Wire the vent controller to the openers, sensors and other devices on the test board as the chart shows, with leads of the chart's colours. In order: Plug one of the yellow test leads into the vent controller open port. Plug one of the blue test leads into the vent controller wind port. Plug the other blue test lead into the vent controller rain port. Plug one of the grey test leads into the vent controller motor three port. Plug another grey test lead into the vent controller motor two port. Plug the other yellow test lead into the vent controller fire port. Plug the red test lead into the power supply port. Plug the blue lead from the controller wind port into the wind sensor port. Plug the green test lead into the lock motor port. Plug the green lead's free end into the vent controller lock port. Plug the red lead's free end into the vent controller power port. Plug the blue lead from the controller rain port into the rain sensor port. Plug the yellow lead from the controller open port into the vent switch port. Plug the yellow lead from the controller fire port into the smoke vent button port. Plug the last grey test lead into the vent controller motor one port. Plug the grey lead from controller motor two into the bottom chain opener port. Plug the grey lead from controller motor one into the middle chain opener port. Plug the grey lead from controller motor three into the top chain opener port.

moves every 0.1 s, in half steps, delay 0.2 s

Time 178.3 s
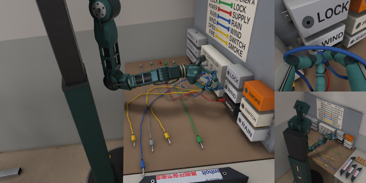C531 R579617439582544464444556439005t500496647i513508651m488507651e460613471

R508502500
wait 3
Rt500499500i486492492m514492492
Rt500489504i497498498m502499498
Rt500482505i505503501m494504501
Rt500483505i506504501m493504501
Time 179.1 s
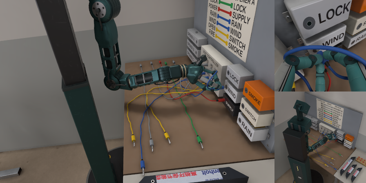C531 R580617439582543464444555439005t500496647i513508651m488507651e461613470

Rt500487503i506504502m493504502
Rt500492502i505503502m496502501
Rt500494501i504502501m499501500
R497500500501498499500t500496501
R497504497500490492500
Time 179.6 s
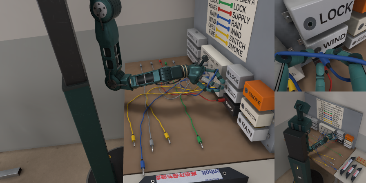C531 R581618439582544464444555439029t500477652i519511653m480511653e462613470

R494508495499482483500t500499500i500500499m501499500
R491506492502478477500t500505498i494496498m505497498
R490504490502478474500t500510496i489494495m510494495
R490502490502478474500t500512496i487492494m512493494
R491504492501480476500t500506498i493496497m506496497
